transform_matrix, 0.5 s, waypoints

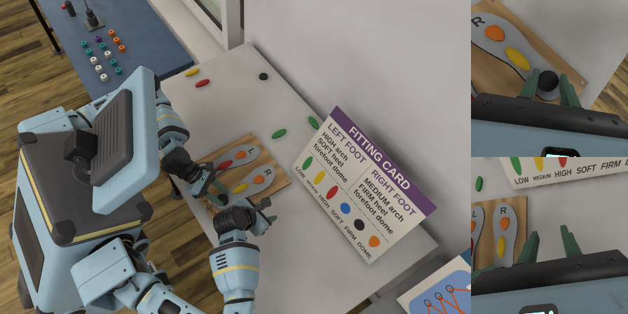R 516 -270 111, 68 8 -73, 12 -99 0, 39. L 438 -116 45, 41 -61 -68, -83 -56 -1, 36. Base. Camera 198 -644 1237, 26 46 -85, 85 -53 -3
right matrix: 0.726 0.117 0.678 0.516 0.086 -0.993 0.079 -0.270 0.683 0.001 -0.731 0.111; gripper: 0.039
left matrix: 0.373 -0.831 0.413 0.438 -0.568 -0.556 -0.606 -0.116 0.734 -0.009 -0.679 0.045; gripper: 0.036
base: 0.000 0.000 0.000

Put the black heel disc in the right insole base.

left matrix: 0.373 -0.830 0.416 0.438 -0.567 -0.558 -0.605 -0.117 0.734 -0.010 -0.679 0.039; gripper: 0.027
